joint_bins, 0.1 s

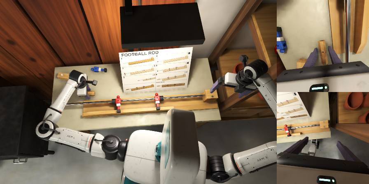R joints 149 43 -123 93 -50 100 -139, 414 -259 303, 0 0 -100, 0 -100 0, 128. L joints 67 90 -70 102 -90 87 -64, 364 508 20, 0 0 -100, -97 -25 0, 47. Torso joints 213. Base. Camera 9 108 1216, 33 6 -94, 19 -98 0

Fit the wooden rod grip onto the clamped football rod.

128 128 128 128 128 128 128 255 128 128 128 128 128 128 128 93 128 128 128 128
